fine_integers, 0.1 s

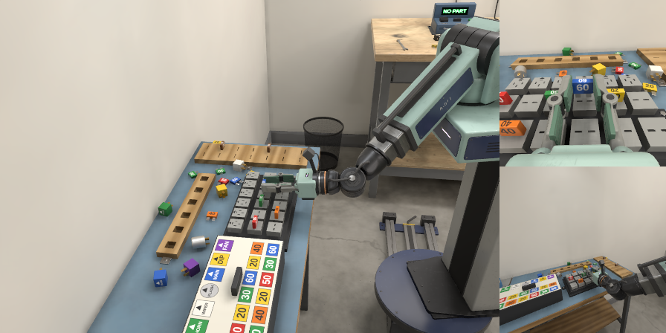R 632 152 905, 97 -23 -9, -23 -97 0, 28. Base. Camera 674 1113 1588, 0 -84 -54, -100 3 -6
63217,15185,90463,21960,-2575,20083,2776,0,0,0

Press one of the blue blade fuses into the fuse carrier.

63187,15119,90318,21925,-2617,20036,0,8,23,0
